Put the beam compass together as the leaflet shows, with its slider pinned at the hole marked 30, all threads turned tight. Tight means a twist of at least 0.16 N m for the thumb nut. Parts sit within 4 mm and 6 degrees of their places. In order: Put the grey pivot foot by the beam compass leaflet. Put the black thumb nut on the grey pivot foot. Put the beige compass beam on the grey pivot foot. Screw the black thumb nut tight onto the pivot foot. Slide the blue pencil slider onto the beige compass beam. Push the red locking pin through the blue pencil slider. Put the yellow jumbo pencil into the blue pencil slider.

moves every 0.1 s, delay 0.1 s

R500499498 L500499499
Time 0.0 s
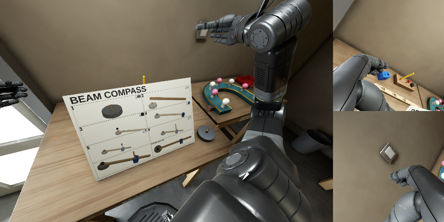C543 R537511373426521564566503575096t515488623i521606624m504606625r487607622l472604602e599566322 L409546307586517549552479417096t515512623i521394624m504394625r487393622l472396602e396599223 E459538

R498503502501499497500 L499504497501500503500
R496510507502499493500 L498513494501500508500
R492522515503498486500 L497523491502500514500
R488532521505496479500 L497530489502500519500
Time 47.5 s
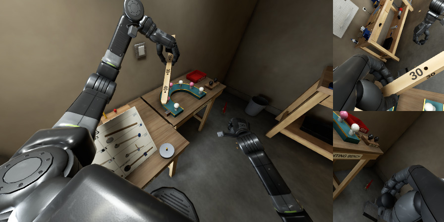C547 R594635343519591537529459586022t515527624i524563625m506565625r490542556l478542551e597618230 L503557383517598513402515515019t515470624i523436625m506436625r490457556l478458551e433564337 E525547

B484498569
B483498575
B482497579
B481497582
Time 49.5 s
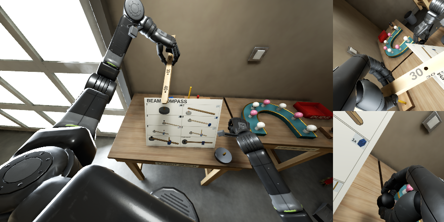C547 R594635343519591537529459586022t514527624i525563625m506565625r490542556l478542551e597618229 L504557384517598512402515515019t515470624i523436625m506436625r490457556l478458551e436564340 E525547

hold
hold
hold
R497498491499494498500t505532487i496482493 L505502491501503501500
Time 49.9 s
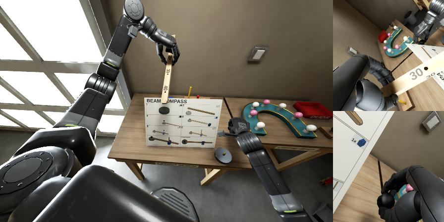C547 R594635343519591537529459586022t514527624i525563625m506565625r490542556l478542551e598618229 L503557384517598513402515515019t515470624i523436625m506436625r490457556l478458551e436564340 E525547

R493496483498487495500 L511505482501506502500
R490494473497480492500 L518510472502510503500
R488493468497476490500 L523512466503512503500
R486494465497474489500 L524514463503514503500
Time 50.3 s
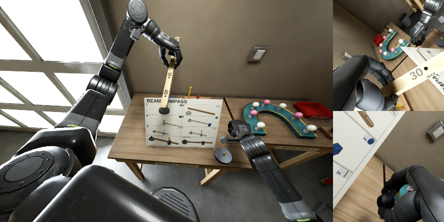C547 R590634336519591538508460591022t516527624i524563625m506565625r490542556l478542551e607612220 L508560376516598513404512525019t515470624i523436625m506436625r490457556l478458551e438567339 E525547

R486494466498473488500 L523515463503514503500
R486494467498473488500 L522515464504513503500
R486493468498473488500 L521516464505513503500
R487493469498473487500 L520517464505513503500
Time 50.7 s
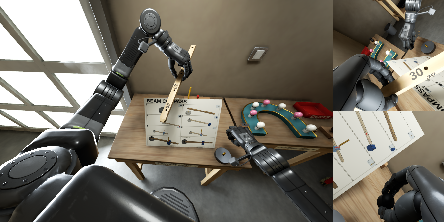C547 R584632323520588542468465588022t516527624i524563625m506565625r490542556l478542551e618598210 L517567362514598516410506543019t515470624i523436625m506436625r490457556l478458551e442573339 E525547

R487494471499474487500 L519518465505513503500
R488494473498474487500 L517519466504513503500
R487494475498474486500 L516521465504514503500
R488493478497474485500 L514523466504513503500
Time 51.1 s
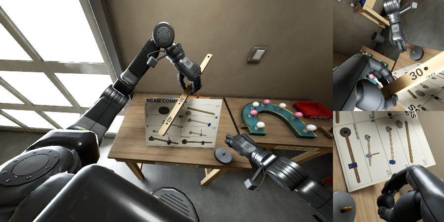C547 R579629312520586548433477570022t516527624i524563625m506565625r490542556l478542551e626584206 L525575348513597520420499559019t515470624i523436625m506436625r490457556l478458551e446578338 E525547

R488494479497474485500 L513525466504513503500
R490494481496475486500 L510526468503513504500
R490494483495475486500 L509528468502514505500
R490494486494475485500 L506529470501514505500
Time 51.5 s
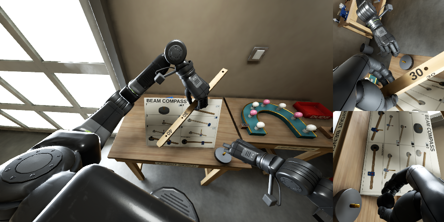C547 R575627304520584551410496543022t516527624i524563625m506565625r490542556l478542551e629575207 L530586335512597523433491573019t515470624i523436625m506436625r490457556l478458551e451583336 E525547

R491495489493475485500 L504531472500513505500
R491495492492475485500 L501533475499513506500
R493495495492475486500 L499534477498513506500
R493495497491475486500 L497535479496513506500
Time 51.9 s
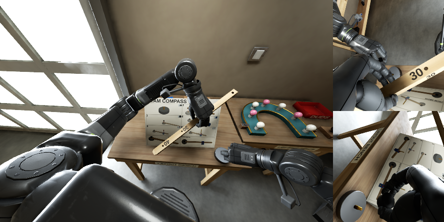C547 R572626300520584550402518509022t516527624i524563625m506565625r490542556l478542551e630572215 L532599324508597521448486584019t515470624i523436625m506436625r490457556l478458551e454589333 E525547

R494495499490476487500e498494535 L495535482496512506500
R495495501490476488500 L494534485495512506500e496506497
R496496503489476488500 L493535487495512505500e495502499
R496497505489476488500 L492535490494512505500
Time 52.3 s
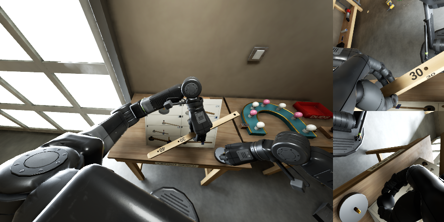C547 R570625300518587545410533472022t516527624i524563625m506565625r490542556l478542551e628570230 L530614317503599514465488593019t515470624i523436625m506436625r490457556l478458551e453593331 E525547

R496496507489475488500 L492535491494511505500
R497496509489475489500t502532487i497482493 L492534493494512505500
R498496510488475490500 L493534494494512505500
R498497512489475490500 L494535495494513504500
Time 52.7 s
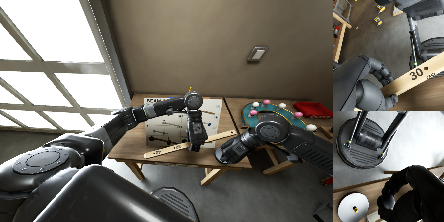C547 R569624302518591538432539438022t515527624i524563625m506565625r490542556l478542551e623568246 L527629313497600506482494598019t515470624i523436625m506436625r490457556l478458551e454597328 E525547

R499497513490474490500 L495534497495512504500
R499497513491474491500 L496528498497511503500e508501498
R499497513491475491500 L498521498498509502500t503477492m499513495e508495503
R499498511493479493500 L499511499499505501500e505494504
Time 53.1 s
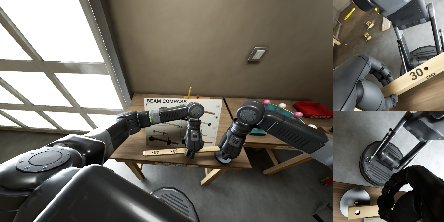C547 R569623307516594531465535413022t515527624i524563625m506565625r490542556l478542551e615566260 L525642312492600500499500600019t515470624i523436625m506436625r490457556l478458551e458599327 E525547

R499498508496484495500
R500498503498491497500
hold
hold
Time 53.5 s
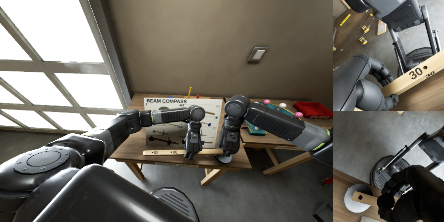C547 R569623310517594528485531406022t515527624i524563625m506565625r490542556l478542551e612565265 L525644311492600500501501600019t515470624i523436625m505437625r490457556l478458551e458598327 E525547

hold
L499499500
hold
R498499500 L498500501
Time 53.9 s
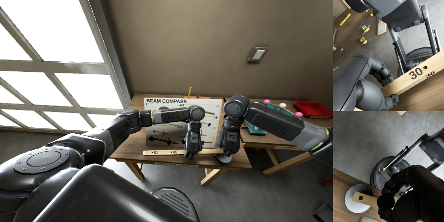C547 R569623310517594529485531406022t515527624i524563625m506565625r490542556l478542551e612565265 L525644312492600500501500600019t515470624i523436625m505437625r490457556l478458551e458598327 E525547

hold
hold
hold
L499501500500501499500
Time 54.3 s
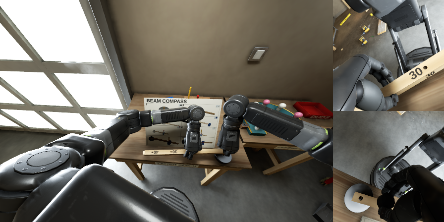C547 R569623310517594529485531406022t515527624i524563625m506565625r490542556l478542551e612565265 L525644312492600500501500600019t515470624i523436625m505437625r490457556l478458551e458598327 E525547

L499504500500502499500
L499506500
L499506500500501500500
L499505499
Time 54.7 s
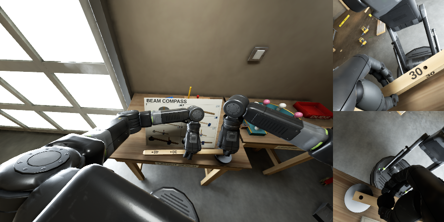C547 R569623310517594529485531406022t515527624i524563625m506565625r490542556l478542551e612565265 L525647313492600500503501600019t515470624i523436625m505437625r490457556l478458551e458599327 E525547

L500505499
L500505500
L500505501t501477492
L500505501
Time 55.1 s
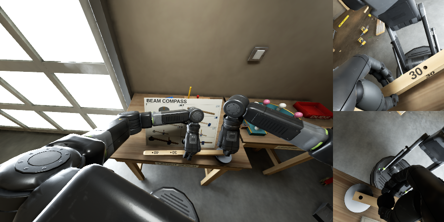C547 R569623310517594529485531406022t515527624i524563625m506565625r490542556l478542551e612565265 L525649313492600500503501600019t515470624i523436625m505437625r490457556l478458551e458599326 E525547

L500504501
L500502499
L500500497
L500499496
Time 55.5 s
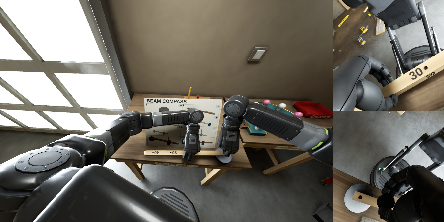C547 R569623310517594529485531406022t515527624i524563625m506565625r490542556l478542551e612565265 L525651313492600500503501600019t515470624i523436625m505437625r490457556l478458551e458600326 E525547

Rt504532487 L499499497
L499499497
L499499497
L499498498
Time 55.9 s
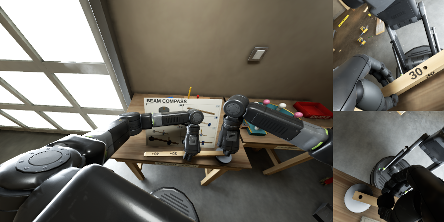C547 R569623310517594529485531406022t515527624i524563625m506565625r490542556l478542551e612565265 L525651312492600500503501600019t515470624i523436625m505437625r490457556l478458551e458600326 E525547

L499498500
L499499502
L499499503
L499499502
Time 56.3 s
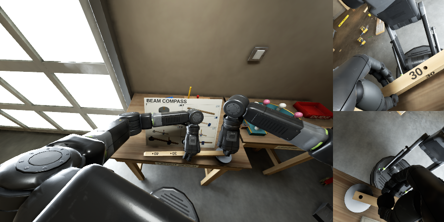C547 R569623310517594529485531406022t515527624i524563625m506565625r490542556l478542551e612565265 L525651313492600500503501600019t515470624i523436625m505437625r490457556l478458551e458600326 E525547

L499499502
L499499500
L499499498
L499499496
